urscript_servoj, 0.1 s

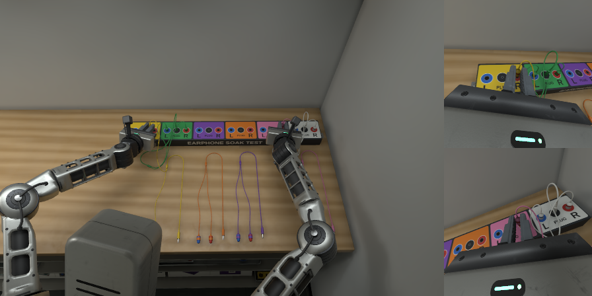R joints 106 45 -120 63 -120 24 57, 734 -393 89, 90 -10 -43, -13 -99 -4, 11. L joints 108 21 -120 76 -136 35 81, 709 85 85, 88 -17 -44, -21 -98 -4, 11. Torso joints 241. Base. Camera 15 -197 977, 57 2 -82, 4 -100 1
servoj([1.8525, 0.7876, -2.0912, 1.1055, -2.0968, 0.4175, 0.9990]) # right
rq_move(230) # right
servoj([1.8929, 0.3617, -2.0967, 1.3307, -2.3748, 0.6066, 1.4120]) # left
rq_move(230) # left
set_torso([0.241])
set_base([0.000, 0.000, 0.0000])

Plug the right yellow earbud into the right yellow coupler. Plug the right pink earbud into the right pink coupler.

servoj([1.7824, 0.7703, -2.0644, 1.0555, -2.2427, 0.3644, 1.0879]) # right
rq_move(255) # right
servoj([1.8113, 0.3487, -2.0519, 1.2842, -2.5131, 0.5970, 1.5112]) # left
rq_move(255) # left
